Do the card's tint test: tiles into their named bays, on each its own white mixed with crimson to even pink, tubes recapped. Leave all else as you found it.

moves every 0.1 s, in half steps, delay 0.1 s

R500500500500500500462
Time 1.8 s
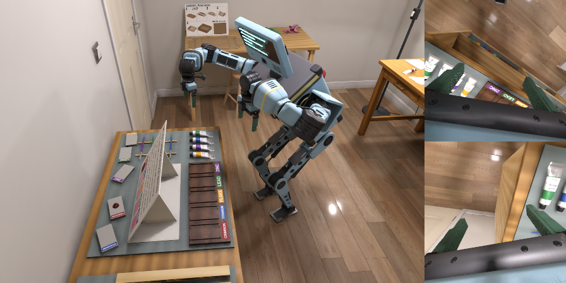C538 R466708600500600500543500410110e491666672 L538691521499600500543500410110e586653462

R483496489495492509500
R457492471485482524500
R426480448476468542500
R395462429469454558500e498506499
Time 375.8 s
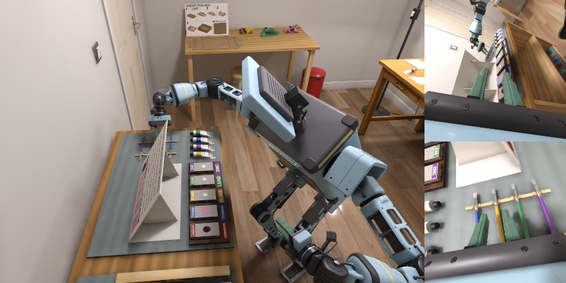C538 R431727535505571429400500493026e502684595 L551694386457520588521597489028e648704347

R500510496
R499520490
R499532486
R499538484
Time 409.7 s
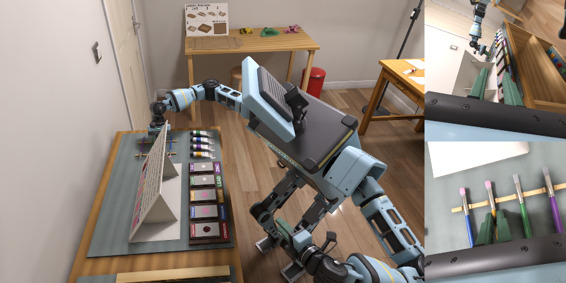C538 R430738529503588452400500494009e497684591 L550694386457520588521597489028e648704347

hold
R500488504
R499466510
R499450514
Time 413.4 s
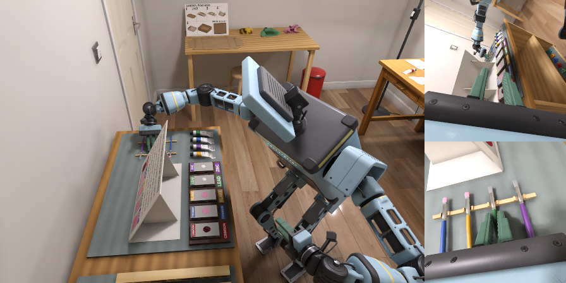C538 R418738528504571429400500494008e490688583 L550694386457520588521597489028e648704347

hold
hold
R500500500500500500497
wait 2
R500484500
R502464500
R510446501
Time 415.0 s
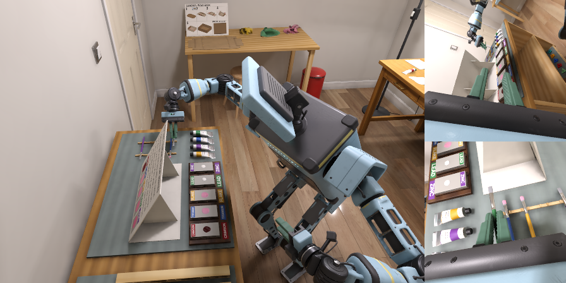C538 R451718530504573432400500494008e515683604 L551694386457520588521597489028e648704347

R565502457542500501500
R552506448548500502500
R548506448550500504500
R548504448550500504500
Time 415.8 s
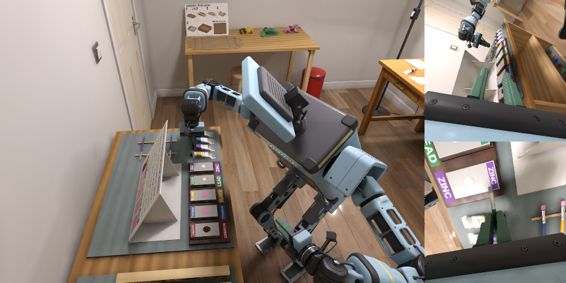C538 R475719508500600492400500493008e495682589 L550694386457520588522597488028e648704347

R518490392510500499500
R513490381
R510490377e450486376
R510488377
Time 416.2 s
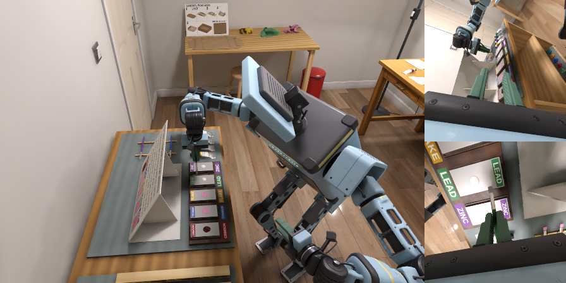C538 R479717484500600500400500494008e478680563 L550694386457520588522597488028e648704347

R510488377
R512488377
R512488377
R510488377
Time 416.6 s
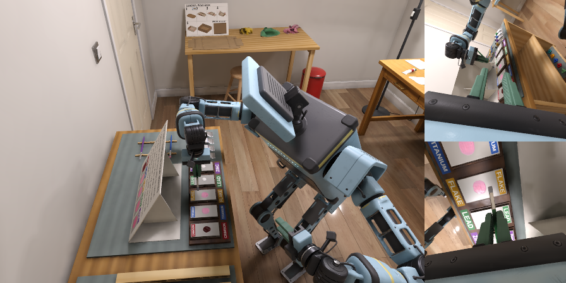C538 R482714457500600501400500494008e471677535 L550694386457520588522597488028e648704347

R510488377
R510488377e525480386
R509492383
R507504407
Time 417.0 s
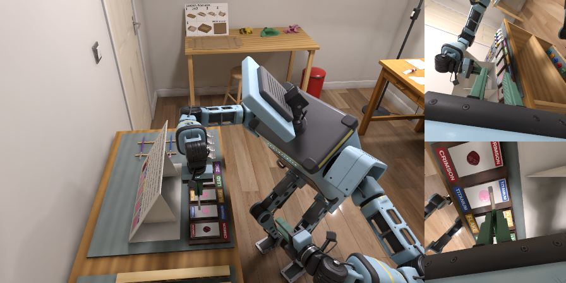C538 R484712430500600501400500494008e474674508 L550694386457520588522597488028e648704347

R503518436
R499526468
R499526490
R500516500
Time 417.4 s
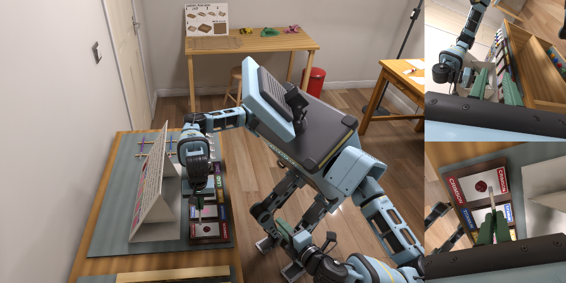C538 R485715418500600500400500494008e479674494 L550694386457520588521597489028e648704347

hold
hold
R508504497
R516508495
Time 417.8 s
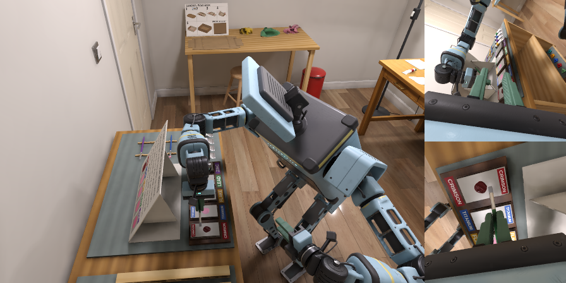C538 R485717418500600500400500494008e479675495 L550694386457520588521597489028e648704347

R519510492
R519510492
R514512497
R504514500
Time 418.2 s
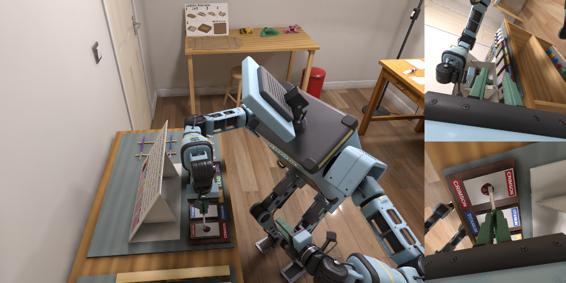C538 R489719417500600500400500494008e480677493 L551694386457520588521597489028e648704347

R500512500
R500508500
R500504500
hold
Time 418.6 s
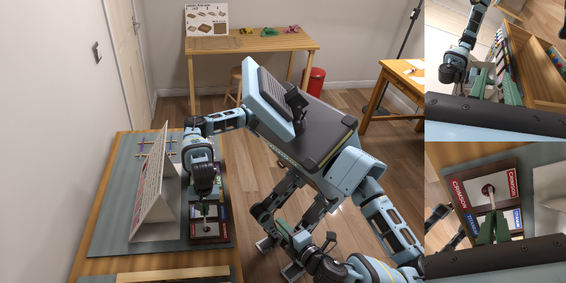C538 R489721417500600500400500494008e480678493 L550694386457520588521597489028e648704347

hold
R500502500
hold
hold
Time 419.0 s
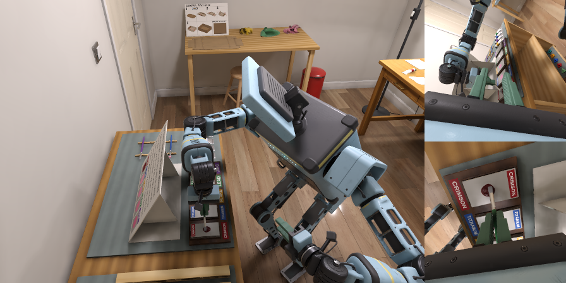C538 R489722417500600500400500494008e480678493 L550694386457520588521597489028e648704347

hold
R500502500
hold
R500502500
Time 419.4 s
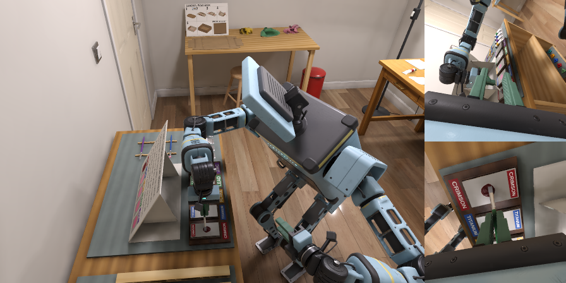C538 R489722417500600500400500494008e480678493 L550694386457520588521597489028e648704347

hold
hold
R500490500
R498478506
R496472530502500500500
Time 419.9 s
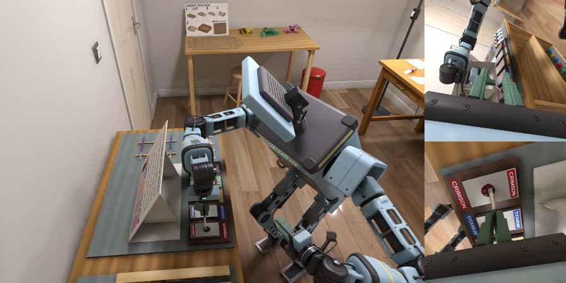C538 R489721417500600500400500494008e480677493 L550694386457520588521597489028e648704347

R491472561506500500500
R485478593508500501500e474468576
R483486616510500501500e472468599
R484490628512500501500e476474606
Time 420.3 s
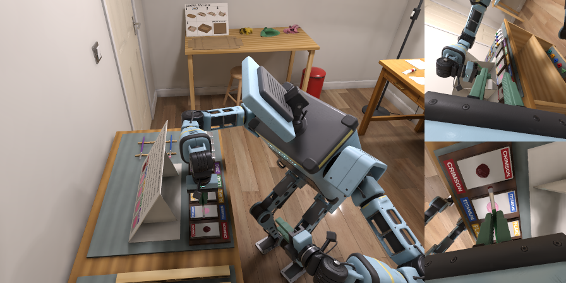C538 R487715433499600504400499494008e474672509 L550694386457520588521597489028e648704347

R484492628514500499500e484472606
R482490628512500499500e492476607 Le500494500
R482492626512500501500e501478608
R483498620512500501500e508480602
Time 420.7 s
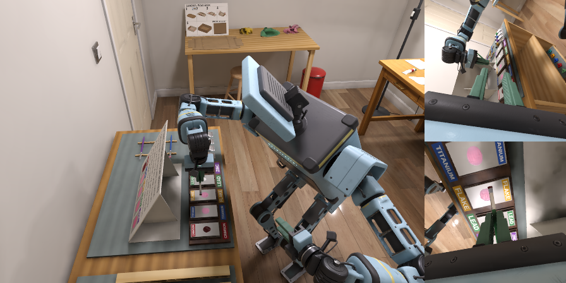C538 R483713460499599512400500494008e473667532 L551694386457520588521597489028e648704347

R486498605512500499500e511488589
R492506571508500499500
R495514535
R497510512
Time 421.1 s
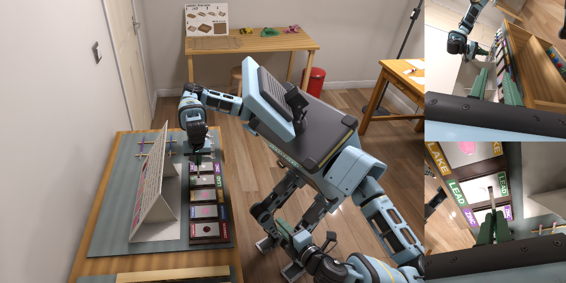C538 R481714479499598518400500494008e474666545 L551694386457520588521597488028e648704347

R498504502502500500500
hold
hold
R512506505
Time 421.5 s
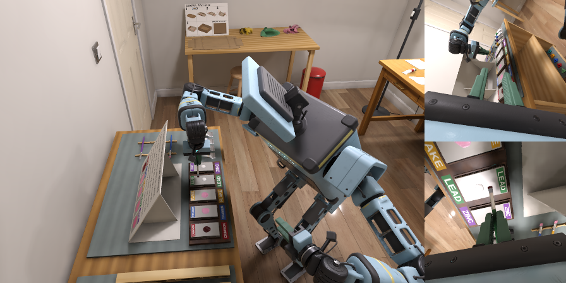C538 R481715480499598519400500494008e474667546 L550694386457520588521597489028e648704347

R525514508
R527518508
R522516504
R512514501
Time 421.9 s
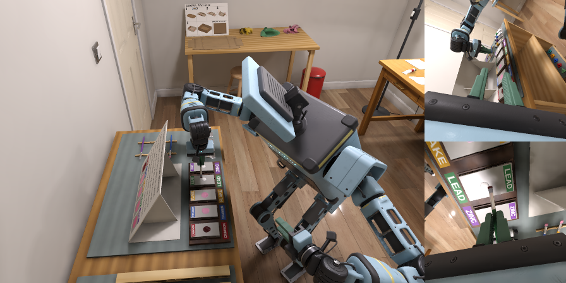C538 R485717481499598519400500494008e474668547 L551694386457520588521597489028e648704347

R502512500
R498510500
hold
R502504506
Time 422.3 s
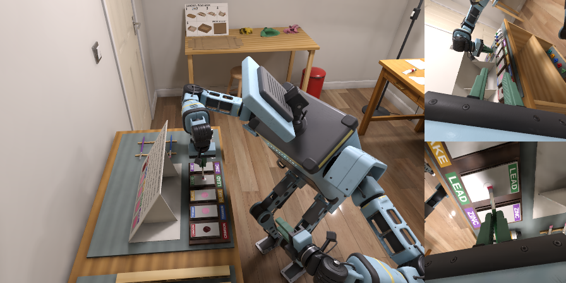C538 R486720481499598519400500494008e474669547 L550694386457520588521597489028e648704347

R505504510
R506504506
R508502497
R507502489
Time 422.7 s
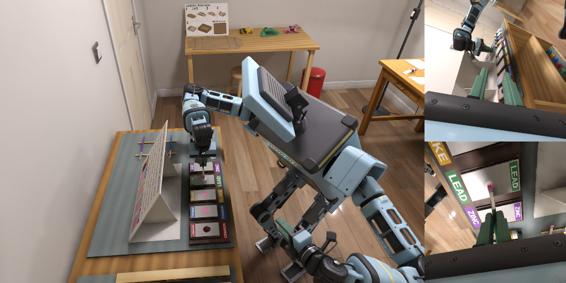C538 R487720482499598518400500494008e474669548 L550694386457520588521597489028e648704347

R501502486
R493504491
R490504501
R493504511
